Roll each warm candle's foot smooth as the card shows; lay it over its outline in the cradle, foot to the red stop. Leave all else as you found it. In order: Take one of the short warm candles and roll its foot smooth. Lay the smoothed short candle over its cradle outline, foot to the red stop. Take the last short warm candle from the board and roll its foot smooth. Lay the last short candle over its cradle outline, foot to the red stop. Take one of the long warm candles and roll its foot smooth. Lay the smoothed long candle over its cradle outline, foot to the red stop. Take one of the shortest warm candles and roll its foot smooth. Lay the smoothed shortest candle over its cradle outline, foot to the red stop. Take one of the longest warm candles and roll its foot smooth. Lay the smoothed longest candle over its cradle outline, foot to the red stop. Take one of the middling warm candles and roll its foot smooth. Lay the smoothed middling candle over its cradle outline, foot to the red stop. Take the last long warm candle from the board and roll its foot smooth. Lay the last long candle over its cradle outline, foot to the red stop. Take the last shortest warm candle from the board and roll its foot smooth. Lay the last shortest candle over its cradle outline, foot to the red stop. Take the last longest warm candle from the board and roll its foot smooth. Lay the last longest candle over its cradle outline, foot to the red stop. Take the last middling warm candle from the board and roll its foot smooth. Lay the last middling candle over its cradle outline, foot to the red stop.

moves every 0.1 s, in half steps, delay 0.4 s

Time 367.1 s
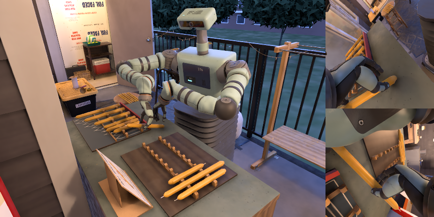C526 R469628479450586490560526424015t513526604i519553605m504553605e439579562 L491635503506598483576485437026t513480604i517442605m503442605e559594447

L501498502t500498501m500505500
Lt500497500i500503500m500504500
Lt500499500i500501500m500501500
R503498501503502503500 L502498499503502503500t500491497i500506498m500503499
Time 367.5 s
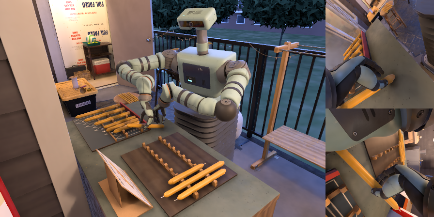C526 R469628479450586490560526424015t513526604i519553605m504553605e439579562 L491638503507598483575484436015t513474604i517447605m504446605e560595447

R505498496516512518500 L510500492518512517500t500499500i500501500m500501500
R508498493531520532500 L516504484532522534500t500493498i500504499m500503499
R513498489535524537500 L517510480536524539500t501488495i500508497m500505498
R511498490526518529500 L512512484526516529500t500501500i500499500m499500500
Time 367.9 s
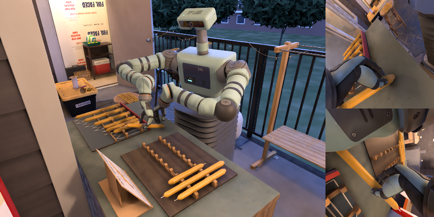C526 R469628479449586491559527424015t513526604i519553605m504553605e440578561 L491638503506598483575484436009t513471604i517450605m504450605e561596447

R499492504489492491500 L494508500489490491500t500500501i500499500m500502499
R485488519449466452500 L476506518448464450500t500501501m500503499e376416507
R472492530432456432500 L464506531431454430500
R473496528432456434500 L465508528434456431500
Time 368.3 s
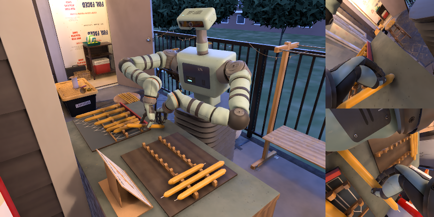C526 R470628478432572516540554425015t513526604i519553605m504553605e451570546 L492639500483598506565516426000t513464602i518456603m504451605e578609446

R492496509480488483500 L493502504480488483500
R515496487538526540500 L524494482537526543500
R536498469568544566500 L543494463566544569500
R533500471569546570500 L540500462569544570500
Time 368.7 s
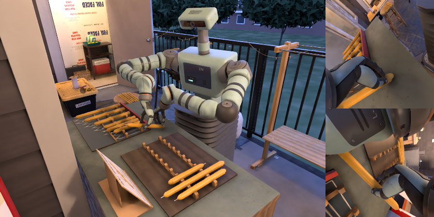C526 R468628480470589467572499430015t513526604i519553605m503553606e435588575 L488641504529590467577458452007t514472605i518454604m503452605e545587454

R509494495521516527500 L511502488521512525500t500495498i500501500
R486488521464478467500 L479502519464476466500t500494498i500502500m500505499e410446508
R468492538434456433500 L458504539436458432500t499498499i500501500m500505498
R467498534428452427500 L459508536428452429500t499495499m500503499
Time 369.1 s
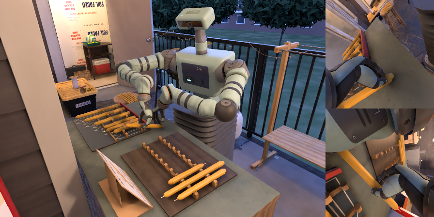C526 R471628477434574514542551425015t513526604i519553605m503553606e449571548 L493640500485599504566513426004t514468604i518454604m503449605e576607446

R489496510470482472500 L488504508468480473500t499494498
R515496487529522533500 L521494481529520533500m500501500
R538498469563542566500 L543494463565542565500
R536500467572546571500 L544500461572546573500
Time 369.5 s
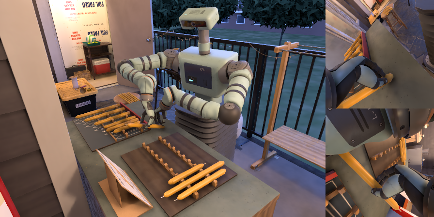C526 R468628480461589476568510427015t513526604i519553605m503553606e435587575 L489641503519594473577469445006t514472604i518455604m503451605e546587454

R512494492533522536500 L515502482533520536500
R487488519474484477500 L483500514474482477500
R470494537440460438500t501519493i498486495 L462504538440460438500
R467498536428452427500 L457508537428452427500
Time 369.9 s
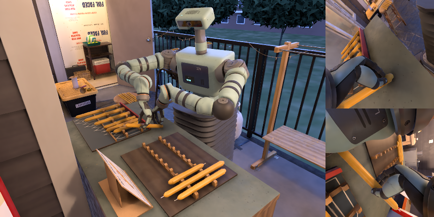C526 R471628477435575511544549425015t513526604i519553605m503553606e448572549 L493640500487599502568510427004t514468603i518454604m503449606e575606446

R485496513458474461500 L482504514457472459500
R510496491518514522500 L515494487518512522500e557546473
R533498472560538561500 L540492468560540562500
R536500467572548571500 L546498460572548573500
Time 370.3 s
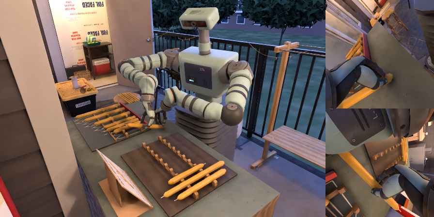C526 R468628480459589479566514426015t513526604i517553605m503553606e435586574 L489641503516596476577472443007t513472604i518454604m503451605e548587453

R517496486544530545500 L522502476542528545500t500496499
R492490513486492490500 L490502508484490488500
R473492534444464445500 L465502534444464443500
R466496536428452427500e425604670 L456508539430452428500
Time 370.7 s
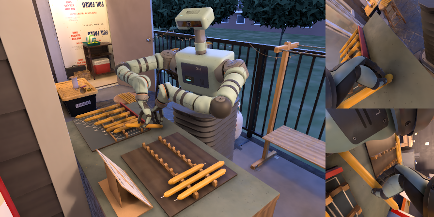C526 R470628478442582500553537424015t512526604i517553605m503553606e446573551 L491640501497600492572497431004t513469603i518454604m503450606e573605446

R479498519448466450500e464574615 L475506521449464452500
R505496496505506509500 L510496492505504509500
R530498476553536554500 L535492472556536555500
R538500467572546571500 L546496460572548571500e690640457
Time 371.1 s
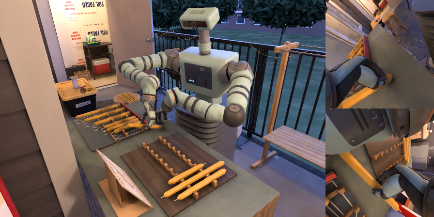C526 R469628479456588482564518425015t512526604i517553605m503553606e436584572 L490641502513596477577476440006t514471604i518454604m503451605e550589452

R521498481554536556500 L530500469552534557500e638606491
R494490508498502501500 L496502501499498503500e498502501
R476490529450468451500 L468502531450468451500t500496499i500501500e370412515
R466494538429454430500 L456506539430454428500t500497499i500501499e313374552
